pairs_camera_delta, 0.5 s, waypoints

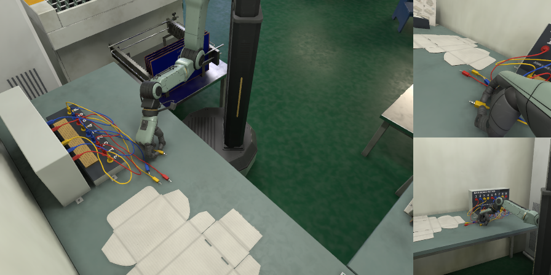R -200 65 1236, 28 72 63, -49 68 -55, 0, tips 22 43 128, 25 69 131, 8 53 79, -13 49 71. Base. Camera 1761, 0 -63 -78

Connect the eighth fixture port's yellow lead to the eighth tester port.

position x=-25 y=-38 z=-26 rotation rx=-0.1 ry=+4.6 rz=+4.3 thumb thumb_x=+4 thumb_y=+27 thumb_z=-18 index index_x=+6 index_y=-27 index_z=-20 middle middle_x=+0 middle_y=+0 middle_z=-3 ring ring_x=+0 ring_y=+1 ring_z=-3 | base forward=+0 left=+0 turn_left=+0.0
